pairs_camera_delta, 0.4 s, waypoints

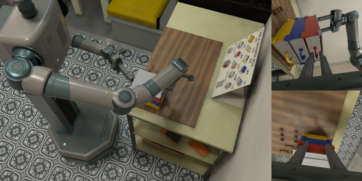R 172 -3 1477, -14 42 90, -38 81 -44, 60. L -27 -68 1534, 59 67 -45, -8 -51 -86, 19. Base. Camera 1439, -4 -49 -87

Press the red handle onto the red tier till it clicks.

R: position x=+0 y=+0 z=+0 rotation rx=+0.3 ry=+0.1 rz=+0.4 | L: position x=-21 y=-11 z=+8 rotation rx=+0.1 ry=-0.2 rz=+0.5 | base forward=+0 left=+0 turn_left=+0.0
